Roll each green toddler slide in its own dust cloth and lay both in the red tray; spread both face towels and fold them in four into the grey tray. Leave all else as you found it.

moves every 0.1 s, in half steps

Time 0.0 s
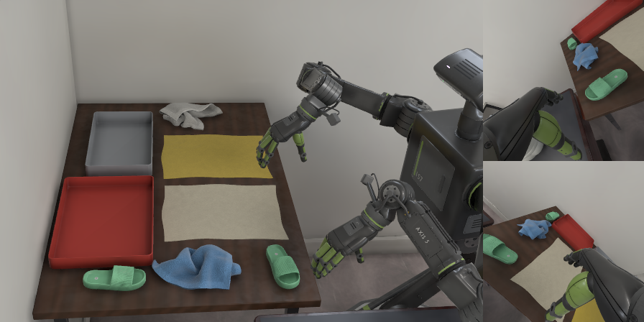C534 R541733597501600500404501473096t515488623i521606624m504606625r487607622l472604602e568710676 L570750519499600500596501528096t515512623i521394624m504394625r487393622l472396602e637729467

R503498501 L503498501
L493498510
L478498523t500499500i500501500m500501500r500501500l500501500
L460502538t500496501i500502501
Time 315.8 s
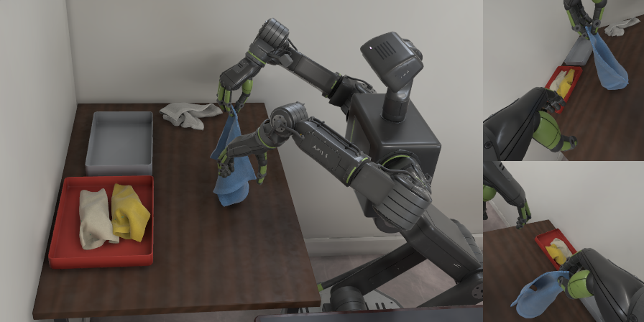C534 R507703610500600500411500455000t517548621i523560625m504557624r487554622l472555609e534691688 L514715555500600501588500452065t514493625i521413626m504413625r487412622l472411609e589684493

R502496504
hold
hold
hold
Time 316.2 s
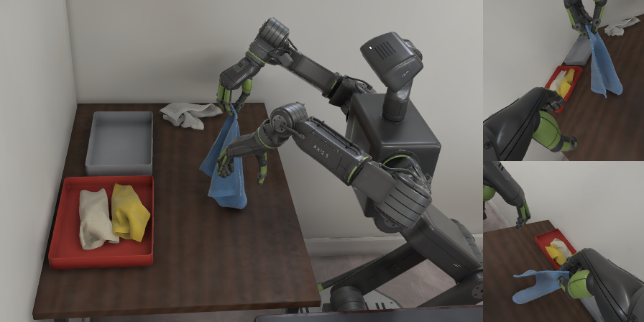C534 R507703610500600500411500455000t517548621i523560625m504557624r487554622l472555609e534691689 L514715555500600501588500452066t515494625i521413626m504413625r487412622l472410609e590684494

hold
hold
hold
hold
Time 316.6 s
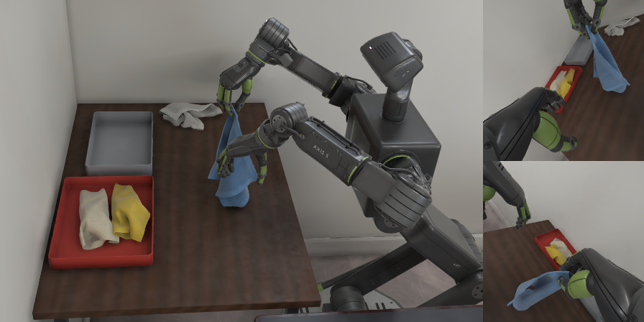C534 R507703610500600500411500455000t517548621i523560625m504557624r487554622l472555609e534691689 L514715555500600501588500452066t515494625i521413626m504413625r487412622l472410609e590684494

hold
hold
hold
hold
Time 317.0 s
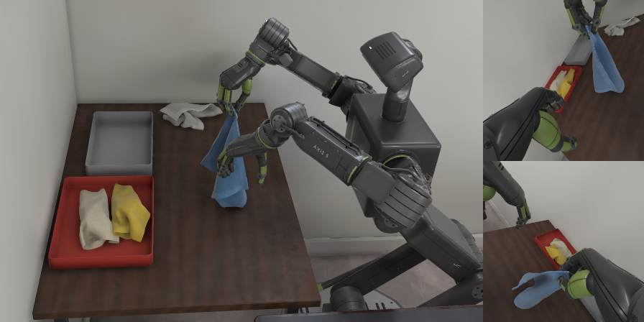C534 R507703610500600500411500455000t517548621i523560625m504557624r487554622l472555609e534691689 L514715555500600501588500452066t515494625i521413626m504413625r487412622l472410609e590684494

hold
hold
hold
hold
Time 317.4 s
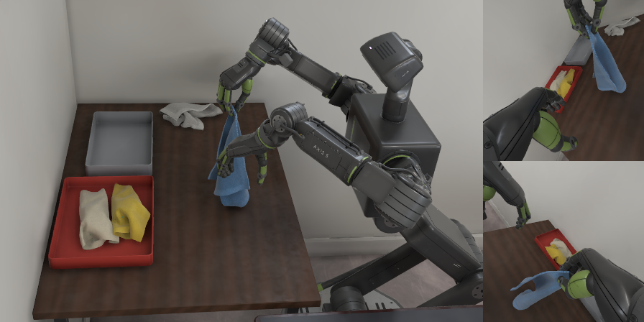C534 R507703610500600500411500455000t517548621i523560625m504557624r487554622l472555609e534691689 L514715555500600501588500452066t515494625i521413626m504413625r487412622l472410609e590684494

hold
hold
hold
hold
